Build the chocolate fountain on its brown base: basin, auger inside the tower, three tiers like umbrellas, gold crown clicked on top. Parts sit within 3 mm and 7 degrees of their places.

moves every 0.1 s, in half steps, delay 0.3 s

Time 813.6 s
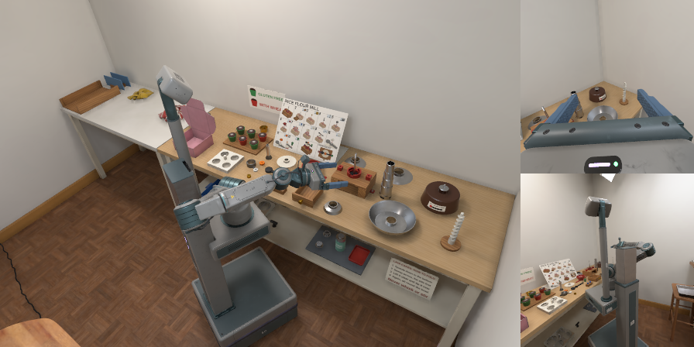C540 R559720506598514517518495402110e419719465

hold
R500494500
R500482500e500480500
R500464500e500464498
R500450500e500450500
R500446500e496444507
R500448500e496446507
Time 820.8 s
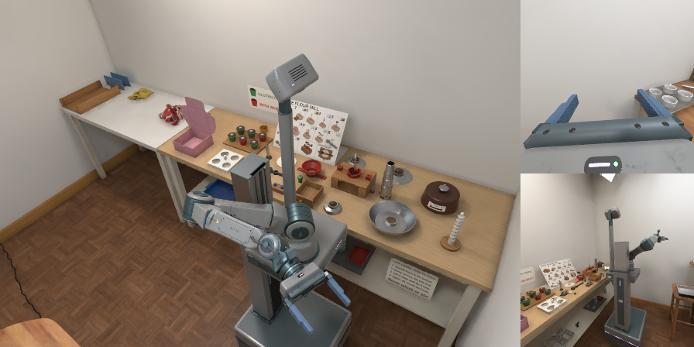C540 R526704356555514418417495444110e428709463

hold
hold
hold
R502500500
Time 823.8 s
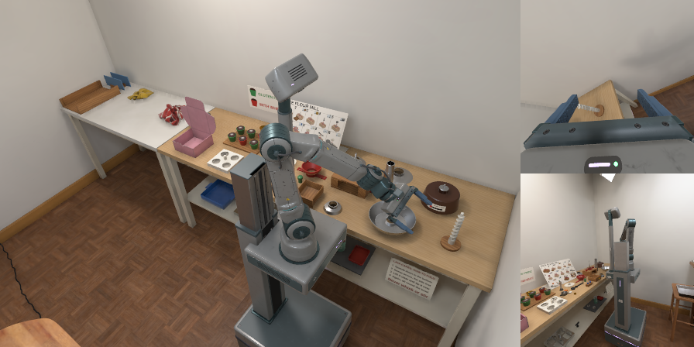C540 R620738460573561469436544437110e503654474

R506594606481472522500e606516529
R499592604485472519500e603520524
R489588600490474518500e596526520
R482582596492474517500e587528522
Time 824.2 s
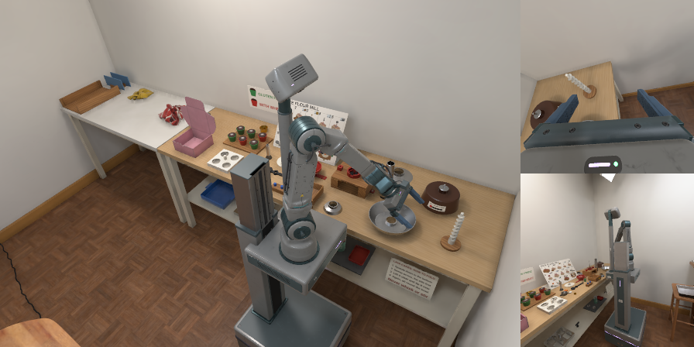C540 R626757482567568470444520420110e526655480

R476576593494476515500e579532520
R474566586497478514500e572532519
R469560579497480512500e564532515
R467552572500482510500e558532513
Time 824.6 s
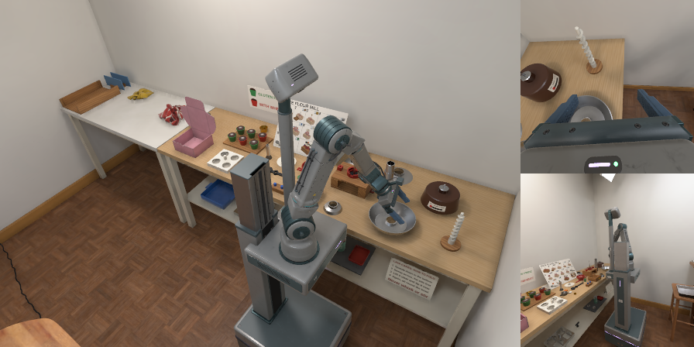C540 R625773500563573474456506410110e547660485

R469546565500484510500e551530512
R473536555502486509500e543526510
R475530548503488507500e535524508
R477524538503490505500e527520506
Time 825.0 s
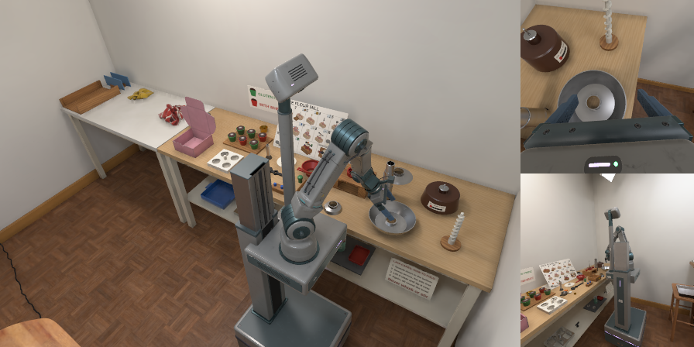C540 R618788520559579482471500404110e561667488

R481518528501492504500e521518505
R487512520e515512506
R493506511501498502500e508506502
hold
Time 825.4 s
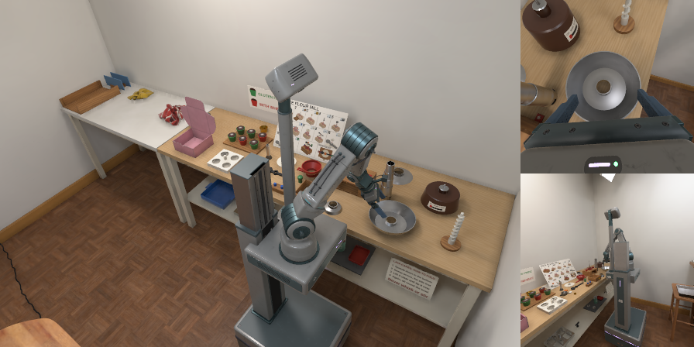C540 R613795530556582488480500402110e568672490

hold
hold
hold
R507510497500500500466
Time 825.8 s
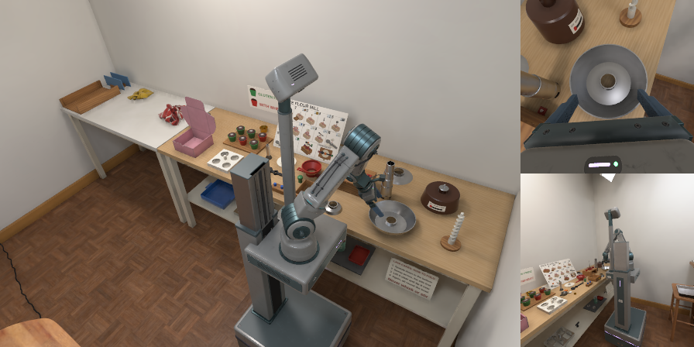C540 R611796533555583490482500402110e570673491

R515520495
R524532493
R528536492
R524534493
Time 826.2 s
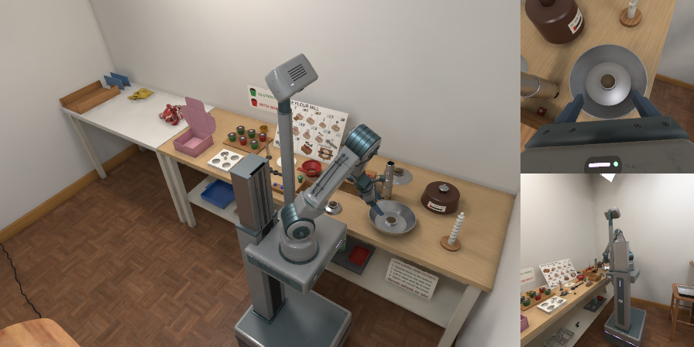C540 R612798532555583490482500402076e571674491

R518524494
R509512498
hold
hold
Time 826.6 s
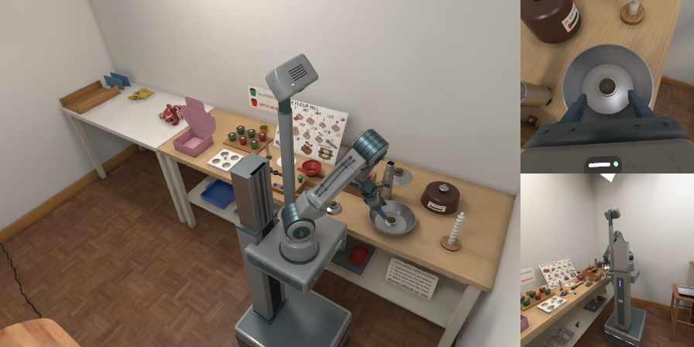C540 R617804531555583490482500402076e577679491

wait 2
R509512498
R517526498
R524536495
R523536497
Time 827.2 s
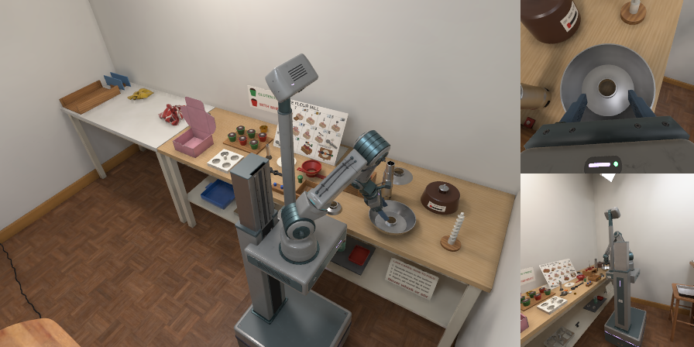C540 R618805531555583490482500402076e579681491

R524536495
R523536497
R521534497
R517530496
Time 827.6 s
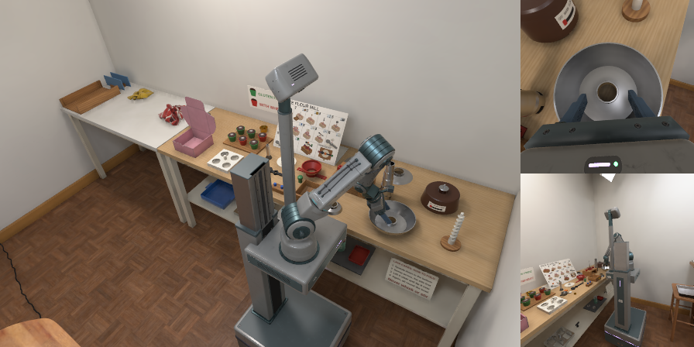C540 R622812530555583490482500402076e584686492

R511518498
R504506499
hold
hold
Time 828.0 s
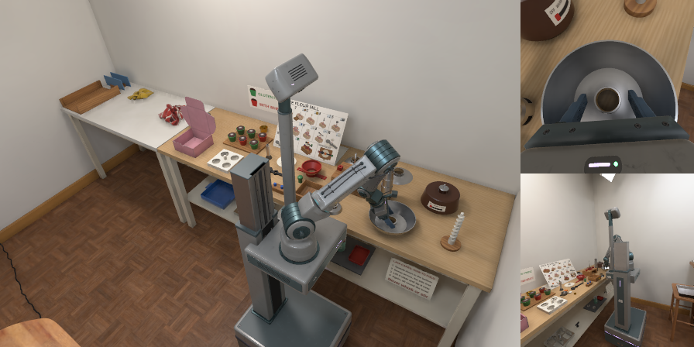C540 R626818529555583490482500402076e589692492

hold
R500500500500500500460
R500500500500500500460
R500500500500500500460
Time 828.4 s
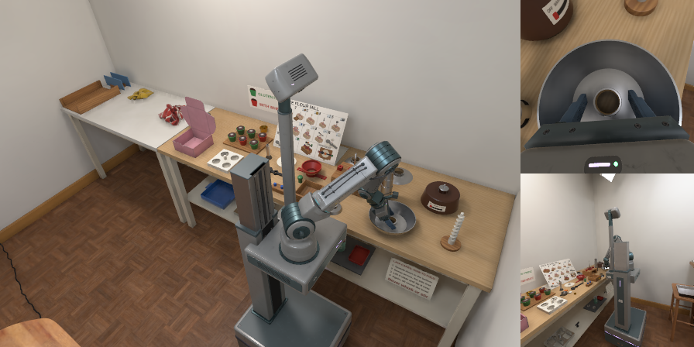C540 R627820529555583490482500402076e590693492

R500500500500500500490
R500496500500500500490
R500482500500500500490
R500460500
R507430504500496500500
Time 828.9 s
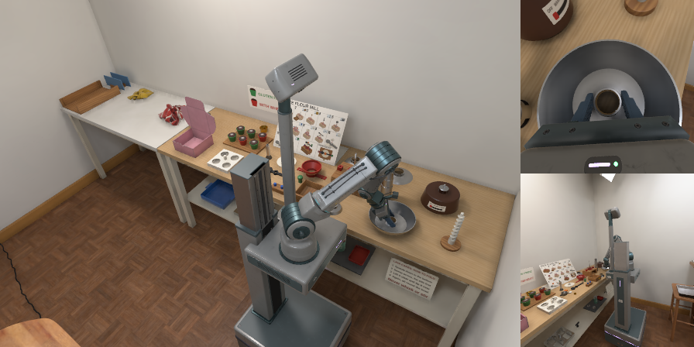C540 R627820529555583490482500402050e590693492

R519410508500494500500
R538404515500488498500
R552410522500482498500e459456474
R564416527500480500500e471470473
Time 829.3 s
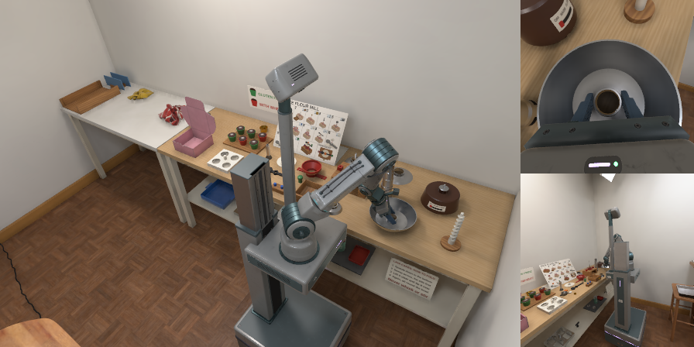C540 R627812529555583490483500401050e585687491

R567420528500478500500
R571424529500478500500
R575428532500478498500
R583440533500480498500
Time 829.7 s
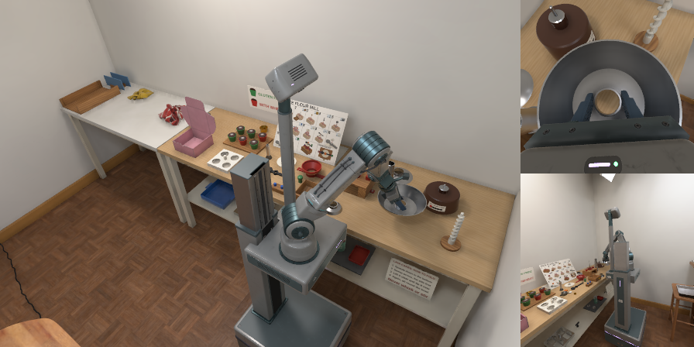C540 R637794533556583496494500400050e576678486

R588454539500482498500
R593472540500486500500
R595490542500490500500
R595508542500494498500
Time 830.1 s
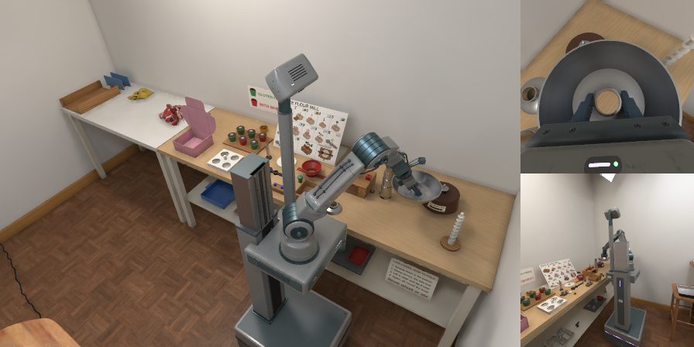C540 R653780540556583505508500400050e576677482

R592520544500496498500
R589528543
R583530540
R565526529
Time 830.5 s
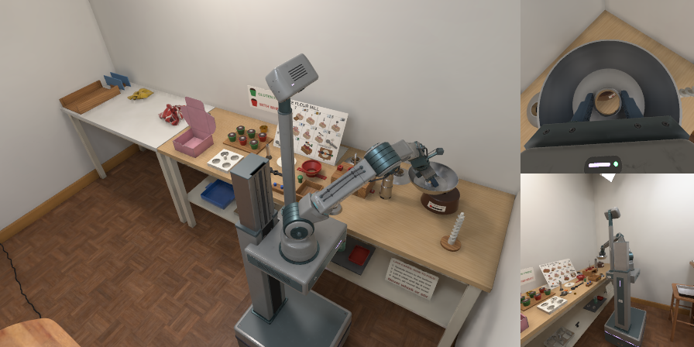C540 R672778548555583509516500401050e588689483

R545518521
R520506511
hold
hold
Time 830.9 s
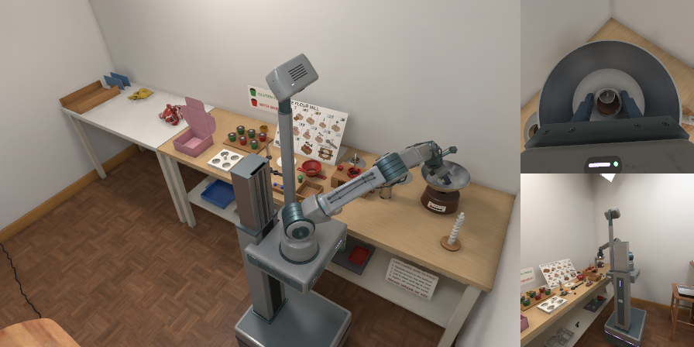C540 R689784556555583509517500401050e598705491

R498498500
hold
hold
R502516500
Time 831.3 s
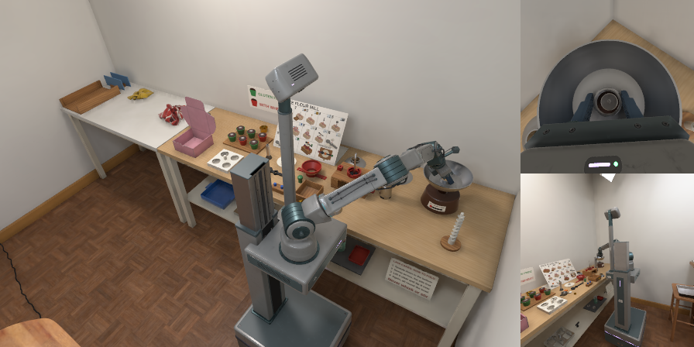C540 R692785557555583509517500401050e599709492

R504532499
R502542499
R500536498e509520498
R499522498
hold
